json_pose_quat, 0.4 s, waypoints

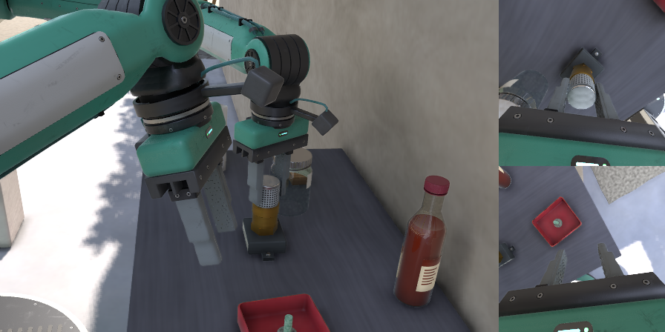R 479 -431 202, 28 -13 -95, -40 -92 1, 51. L 599 -160 95, 0 0 -100, -88 -47 0, 39. Base. Camera 414 -867 495, 19 88 -44, 98 -19 4
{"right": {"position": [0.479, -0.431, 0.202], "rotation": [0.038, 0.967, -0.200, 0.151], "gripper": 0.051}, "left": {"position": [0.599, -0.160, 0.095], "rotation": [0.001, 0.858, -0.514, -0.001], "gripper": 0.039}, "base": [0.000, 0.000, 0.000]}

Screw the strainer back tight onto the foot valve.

{"right": {"position": [0.479, -0.430, 0.202]}, "left": {"rotation": [0.001, 0.556, -0.831, -0.002], "gripper": 0.029}}
